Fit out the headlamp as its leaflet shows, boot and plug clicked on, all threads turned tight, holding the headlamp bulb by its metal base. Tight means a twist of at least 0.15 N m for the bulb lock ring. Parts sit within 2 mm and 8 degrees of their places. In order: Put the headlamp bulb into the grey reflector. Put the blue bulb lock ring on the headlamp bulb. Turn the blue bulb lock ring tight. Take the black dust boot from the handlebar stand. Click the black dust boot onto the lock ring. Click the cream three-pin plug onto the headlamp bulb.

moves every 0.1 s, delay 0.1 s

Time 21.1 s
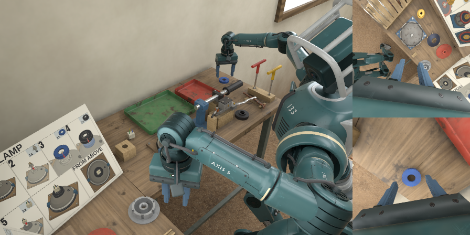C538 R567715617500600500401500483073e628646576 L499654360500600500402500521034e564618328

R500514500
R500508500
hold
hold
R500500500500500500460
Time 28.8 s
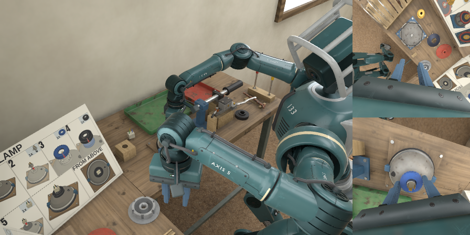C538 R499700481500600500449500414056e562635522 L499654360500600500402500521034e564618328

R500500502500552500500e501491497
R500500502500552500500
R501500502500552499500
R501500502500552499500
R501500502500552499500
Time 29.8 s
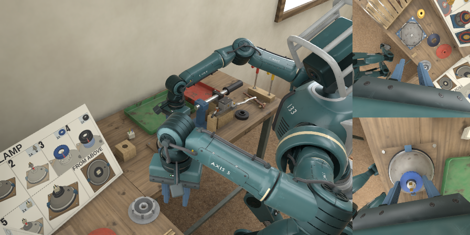C538 R499701481499600499438500579056e563628518 L499654360500600500402500521034e564618328

R502500501500552499500
R502500501499552499500
R502499501499549499500
R502499501499531499500
R502499500499511499510
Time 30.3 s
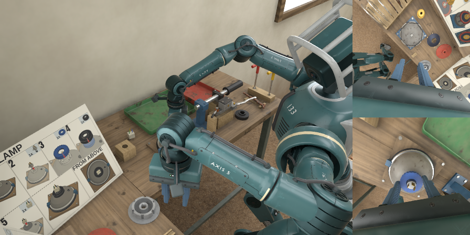C538 R499701481499600500524500597056e564625515 L498654360500600500402500521034e564618328

hold
hold
hold
R500501500499497500500
R500500500500479500500
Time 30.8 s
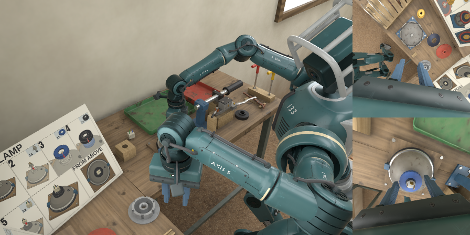C538 R499701481500600500528500596066e564625516 L499654360500600500402500521034e564618328

R500500500500460500500
R500500500500451500500
R500500500500450500500e499505504
R500501500500450500500
R500500500500449500500
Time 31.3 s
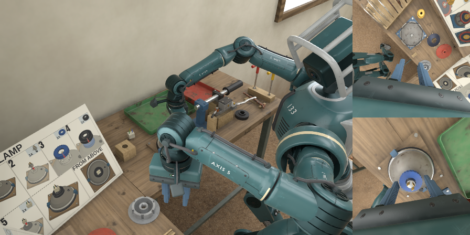C538 R499701481500600499452501588066e563628518 L499654360500600500402500521034e564618328

R500500500500449500500
R500500500500450500500
R500500500500450500500
R500501500500450500500
R500500500500449500500e500504502
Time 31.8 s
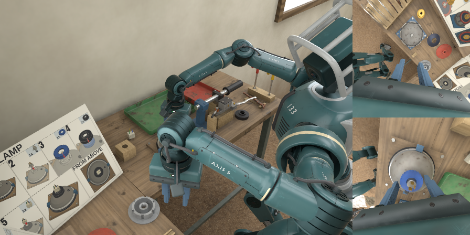C538 R499701481500600500401500512066e562633520 L499654360500600500402500521034e564618328

R500500500500449500500
R500500500500450500500
R500501500500450500500
R500500500500450500500
R501500500500453500500
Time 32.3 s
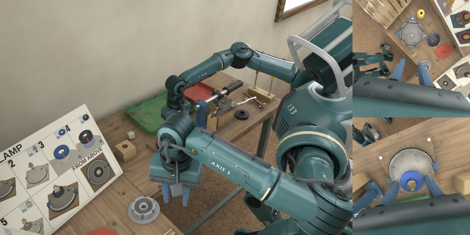C538 R499701481500600500433500426066e562636522 L499654360500600500402500521034e564618328

R500500500500470500500
hold
hold
hold
R500500500500500500460
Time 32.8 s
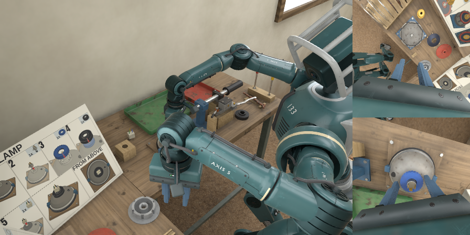C538 R499701481500600500463500407066e562637522 L499654360500600500402500521034e564618328

R500500500500500500460
R500500500500500500460
R501500501500500500490
R501500501500500500490
R501500501500500500490
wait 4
R501500501500523500500e501493498
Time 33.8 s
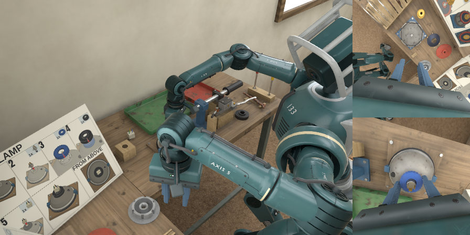C538 R499701481500600500464500407056e562637522 L499654360500600500402500521034e564618328

R501500501500545500500
R501500501500553500500
R501500502500553500500
R501500502500553500500
R501500502500554500500
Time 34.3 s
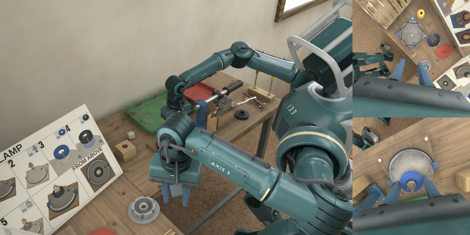C538 R499701481500600500407500463056e562633521 L499654360500600500402500521034e564618328

R501500502500554500500
R501500502500554500500e501492497
R501500502500554500500
R501500502500553499500
R502500502500553499500
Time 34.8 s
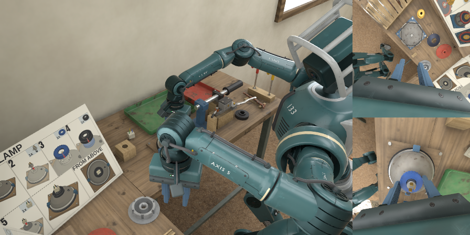C538 R499701481500600499419500558056e563630519 L499654360500600500402500521034e564618328

R502500501500554499500e502490494
R502500501500554499500
R502500501500551499500
R502499501499540499500
R502499501499527499500
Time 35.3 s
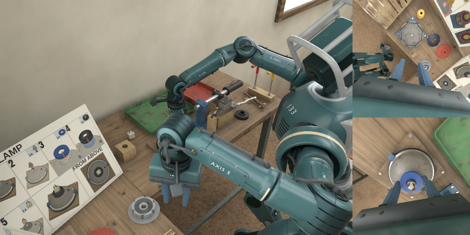C538 R499701481500600500500500600056e563626516 L499654360500600500402500521034e564618328

R502499501499515499500
hold
hold
R500500500500500500500
hold
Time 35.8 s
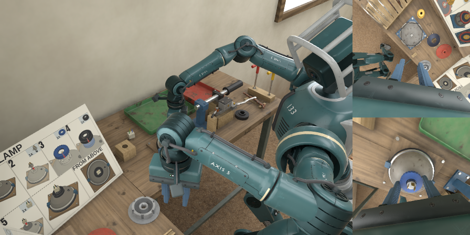C538 R499701481500600500518500598056e563626515 L498654360500600500402500521034e564618328

hold
hold
R501500500500500500511
hold
R500500500
hold
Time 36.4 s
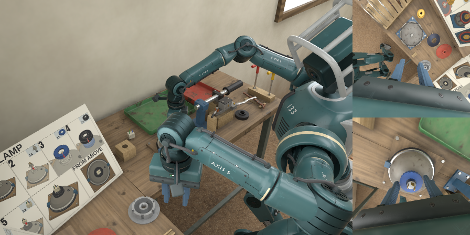C538 R499701481500600500518500598067e563626515 L499654360500600500402500521034e564618328

R500500500
hold
hold
R501488500499501500500
R502476500499501500513
R503463502500498500500
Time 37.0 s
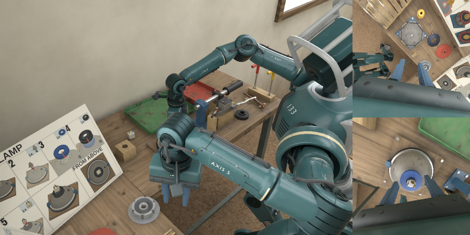C538 R499696481499600499519501598073e565623516 L499654360500600500402500521034e564618328

R506456504500494499500
R517457512500491499500
R528464519500490500500
R534470524500490500500
R534474524500490500500
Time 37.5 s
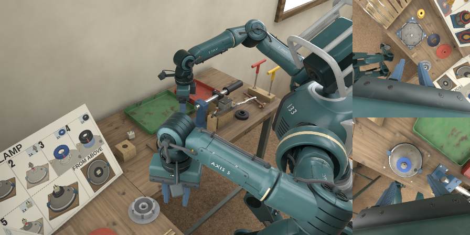C538 R510675489500600500503500600080e576610526 L499654360500600500402500521034e564618328

R528480519500492499500
R520487513500495499500e518489514
R510494507500497499500
hold
hold
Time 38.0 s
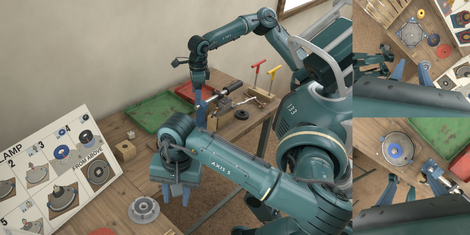C538 R519669495500600500494500600080e584605534 L499654360500600500402500521034e564618328

R500501500
hold
B500502495
B500506485
B501511473
B501515463
